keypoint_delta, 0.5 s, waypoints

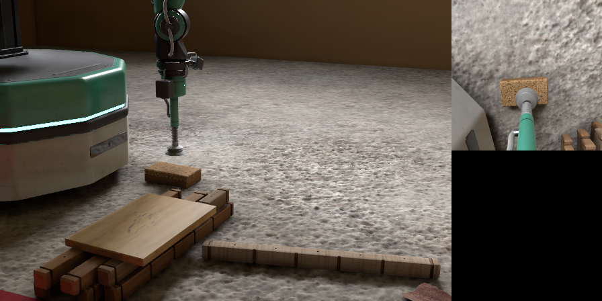R -106 366 1203, 1 100 0, 90 -1 -44, 40. Camera 430, 0 29 96, 100 -1 0

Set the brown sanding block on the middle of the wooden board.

R494535499
